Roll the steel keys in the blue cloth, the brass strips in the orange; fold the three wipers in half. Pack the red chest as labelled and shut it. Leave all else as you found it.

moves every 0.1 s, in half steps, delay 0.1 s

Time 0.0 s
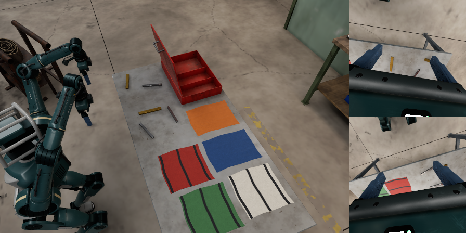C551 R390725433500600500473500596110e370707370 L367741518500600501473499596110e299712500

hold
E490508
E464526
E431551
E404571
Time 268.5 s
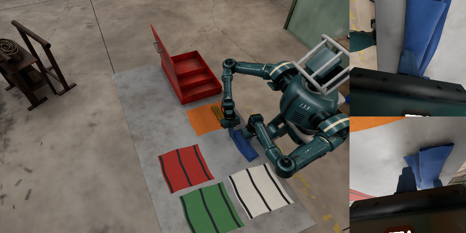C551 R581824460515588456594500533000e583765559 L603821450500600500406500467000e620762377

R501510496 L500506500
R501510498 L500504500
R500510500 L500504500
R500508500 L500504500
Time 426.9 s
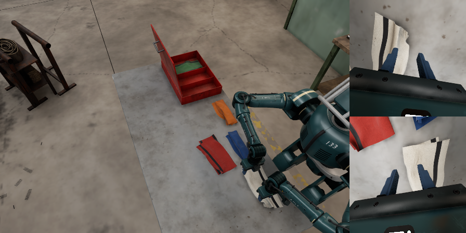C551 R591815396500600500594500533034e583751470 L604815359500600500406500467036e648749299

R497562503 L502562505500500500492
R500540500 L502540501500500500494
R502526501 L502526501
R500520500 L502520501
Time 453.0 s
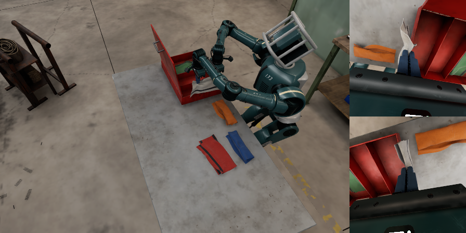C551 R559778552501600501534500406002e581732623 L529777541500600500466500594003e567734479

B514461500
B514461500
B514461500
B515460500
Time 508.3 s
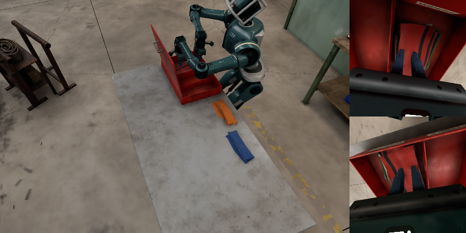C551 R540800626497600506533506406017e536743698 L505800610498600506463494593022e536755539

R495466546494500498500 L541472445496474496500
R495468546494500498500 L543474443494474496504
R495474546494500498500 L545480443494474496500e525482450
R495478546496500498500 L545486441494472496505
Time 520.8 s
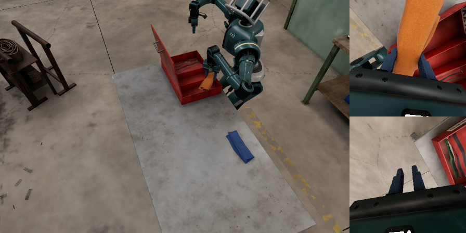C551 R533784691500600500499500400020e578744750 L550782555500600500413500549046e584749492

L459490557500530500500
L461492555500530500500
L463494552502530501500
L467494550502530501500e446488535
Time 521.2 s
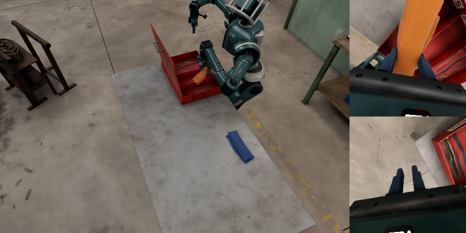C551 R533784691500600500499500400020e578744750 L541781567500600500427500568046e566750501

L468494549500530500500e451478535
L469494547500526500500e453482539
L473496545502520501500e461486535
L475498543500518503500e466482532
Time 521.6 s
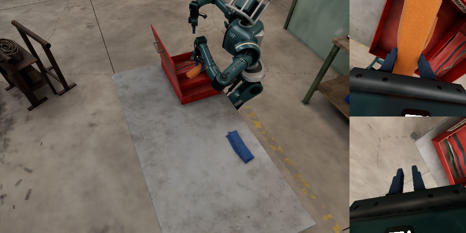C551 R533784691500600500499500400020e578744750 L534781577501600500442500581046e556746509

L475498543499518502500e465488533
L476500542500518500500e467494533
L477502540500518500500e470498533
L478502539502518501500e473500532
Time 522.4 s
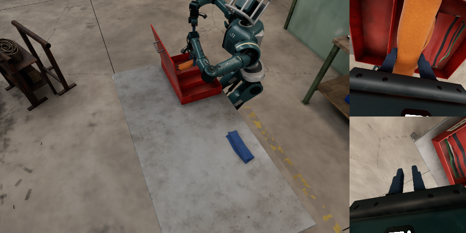C551 R533784691500600500499500400020e578744750 L524783594500600500465500594046e543745524

hold
hold
hold
hold
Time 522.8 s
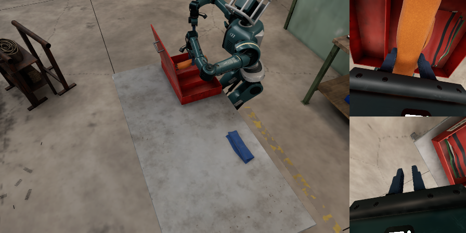C551 R533784691500600500499500400020e578744750 L524784595500600500467500594046e543745525

L500496500
hold
L501506496
L503524490
L505536486
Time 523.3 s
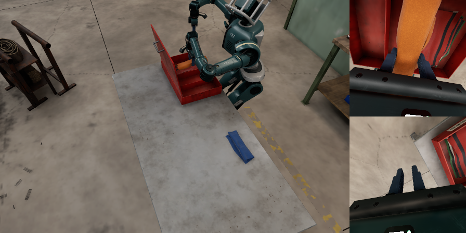C551 R533784691500600500499500400020e578744750 L524788594500600500467500594046e544747524

L505540486
L504540488
L503542490
L503542492
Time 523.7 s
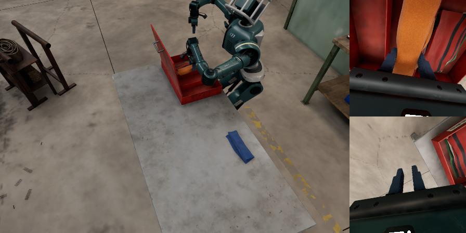C551 R533784691500600500499500400020e578744750 L525798591501600500467500594046e546752521

L504544495
L502546497
L501548498
L502546497
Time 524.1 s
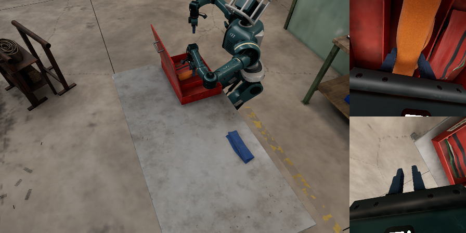C551 R533784691500600500499500400020e578744750 L525808591501600500467500594046e547758519

L501540498e504516498
L501534498e503512500
L501528498e503512500
L502524497e505508494
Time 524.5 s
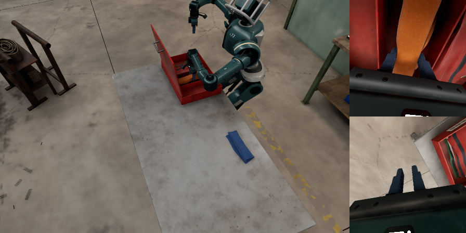C551 R533784691500600500499500400020e578744750 L525818590501600500467500594046e548761519

L501522496e505506494
L501518496
L501514498
L501512498
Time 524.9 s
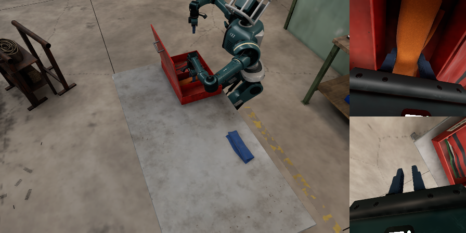C551 R533784691500600500499500400020e578744750 L525823589500600500467500594046e549763518

L500510500
L500508500
L502506501
L502504501
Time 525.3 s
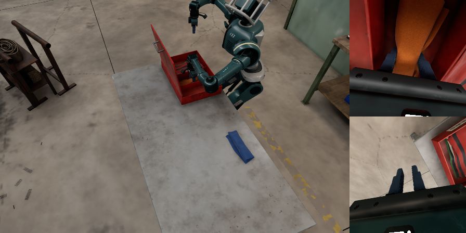C551 R533784691500600500499500400020e578744750 L525825589500600500467500594046e549765519

L500504500
L500502500500500500500
hold
hold
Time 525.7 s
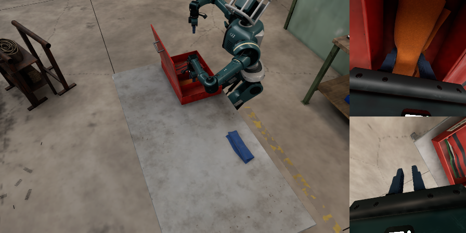C551 R533784691500600500499500400020e578744750 L525826589500600500467500594046e549765519

L501504498500500500510
L500502500500500500505
hold
L500496500
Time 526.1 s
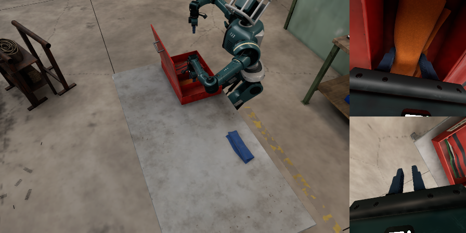C551 R533784691500600500499500400020e578744750 L525826589500600500467500594051e549765518

L500500500
hold
L502502501500500500506
L502498501
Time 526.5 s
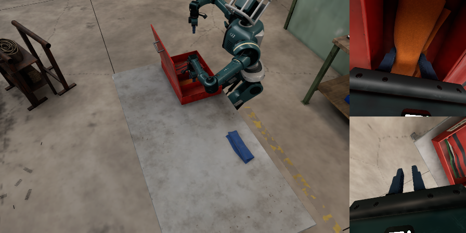C551 R533784691500600500499500400020e578744750 L525826589499600500467500594055e549765519

L500496500
L500488500
L500480500
L499470502
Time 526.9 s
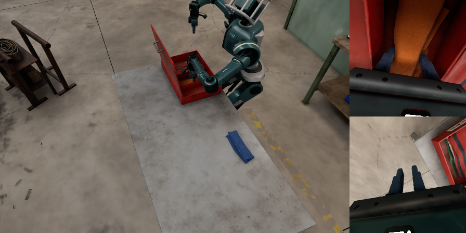C551 R533784691500600500499500400020e578744750 L526823590499600500467500594057e549764518

L499462502
L500452500
L501442498
L502428497
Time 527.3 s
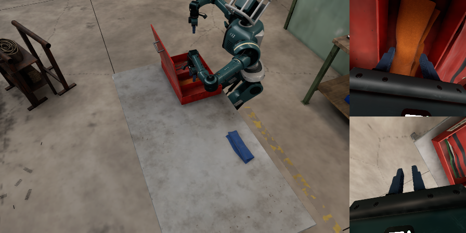C551 R533784691500600500499500400020e578744750 L526813590499600500467499594057e548760518

L502424497
L501452498
L500484500
hold
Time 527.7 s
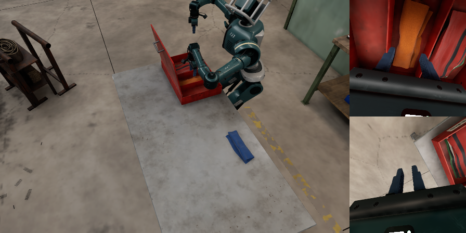C551 R533784691500600500499500400020e578744750 L526802589499600500467500594057e548755518

hold
L516486469498488499500e522484471
L531472436498478499503
L536470422500474500500
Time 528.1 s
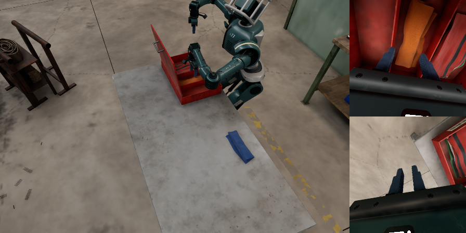C551 R533784691500600500499500400020e578744750 L529799582500600500459500591060e553752512

L538478423501472498500
L538486423500470500500
L538494421500470500500
L539498419498472499500
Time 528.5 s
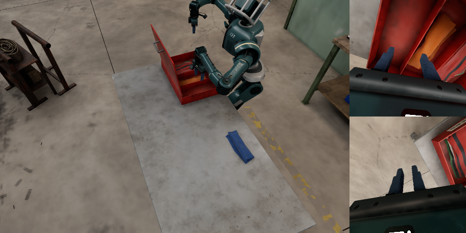C551 R533784691500600500499500400020e578744750 L538796565499600501440499580060e571751498

L539498419498472499504
L539496419498470499500
L539498419500470500503
L540498417500470500500
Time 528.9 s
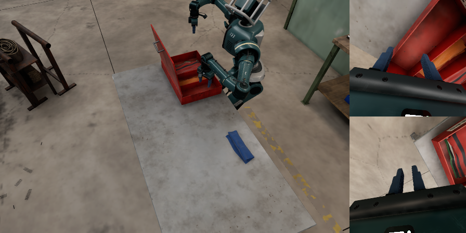C551 R533784691500600500499500400020e578744750 L548795545499600500422499562066e594750490

L538498416498470499500
L538498416498472499500
L538500416500470500500
L538500416500470500500e596498512
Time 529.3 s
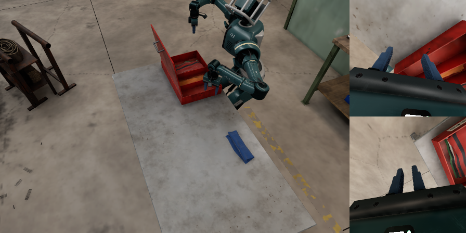C551 R533784691500600500499500400020e578744750 L555795529499600500411499545066e619749489

L537500418498470499504e586504515
L537498418498470499500
L537500418498472499500
L537502418500476500500
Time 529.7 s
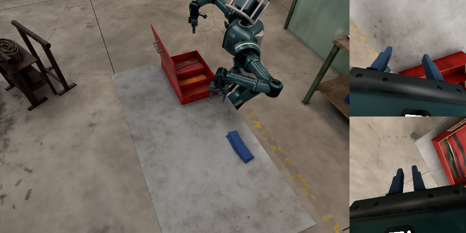C551 R533784691500600500499500400020e578744750 L565795508500600500402500522070e636748493

L536502417500478500500
L536504417498478499500e541504519
L534508418498480499503
L534510418500480500500
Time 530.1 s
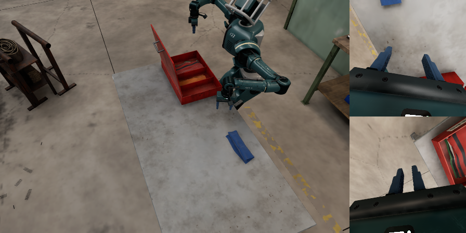C551 R533784691500600500499500400020e578744750 L573796490500600501400500506073e646749498

L534512418497480500500
L534514418497478500500
L534516418500478500500e511506506
L534516418500480500500
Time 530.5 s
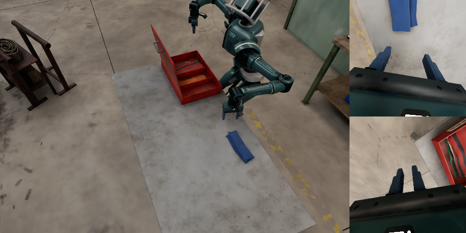C551 R533784691500600500499500400020e578744750 L580800472500600501401500489073e649748500

L533518420498480499503
L533520420498480499500
L532520419498480499500
L533520417497480500500e483506490
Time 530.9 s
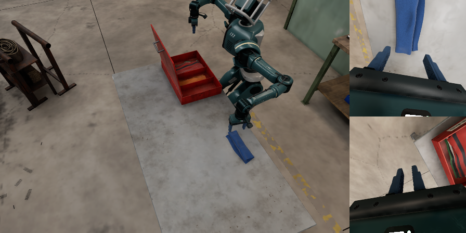C551 R533784691500600500499500400020e578744750 L587803456500600501403500476076e648748499

L531520423497480500500e480512487
L518512453500488500500e486508492
hold
hold
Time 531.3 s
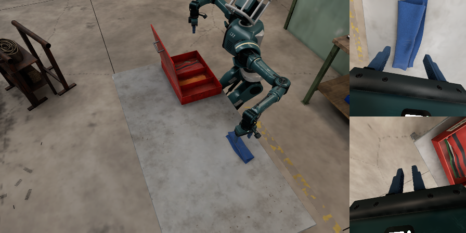C551 R533784691499600500499500400020e578743750 L591806445500600501406500467076e645750497

hold
L505528504
L508554506
L508558506
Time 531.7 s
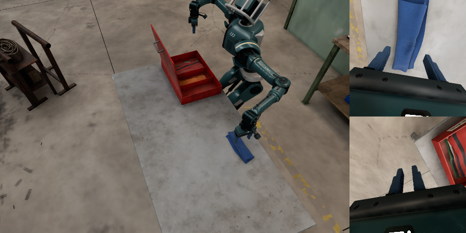C551 R533784691500600500499500400020e578743750 L592814446500600501406500467076e645751497

L505550504
L503540502
L500532500
L500526500
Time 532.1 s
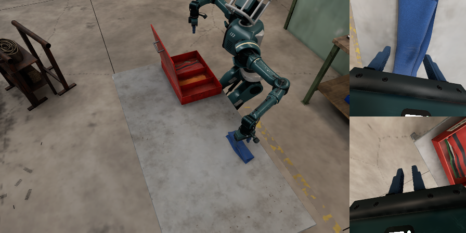C551 R533784691500600500499500400020e578743750 L593822447500600501406500467076e645752497

L500522500
L500518500
L500514500
L500510500
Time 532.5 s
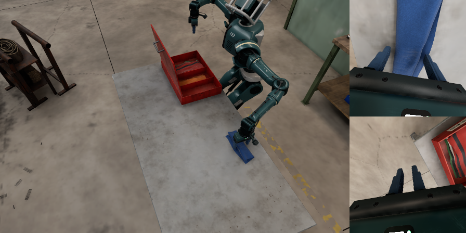C551 R533784691500600500499500400020e578743750 L593826447500600501406500467076e644753497

L500508500
L501506498
hold
hold
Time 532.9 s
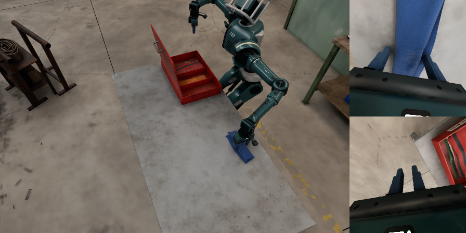C551 R533784691500600500499500400020e578743750 L593827446500600501406500467076e644753497

hold
hold
L500502500500500500494
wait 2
L502502501
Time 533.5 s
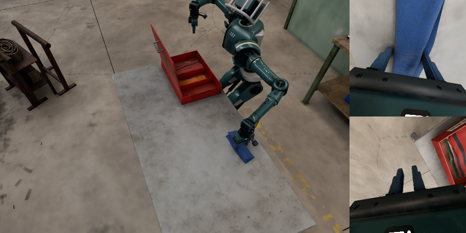C551 R533784691500600500499500400020e578743750 L593827446500600500406500467070e644753497

L502500501500500500494
hold
L503502500498500499495
hold
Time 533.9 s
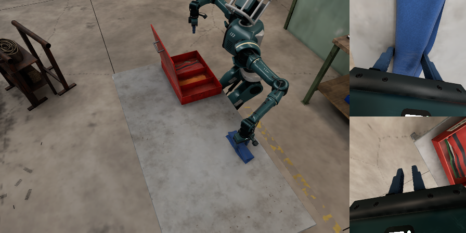C551 R533784691500600500499500400020e578743750 L593827446500600500406500467059e644753497

L503500502
hold
L502500501500500500495
hold
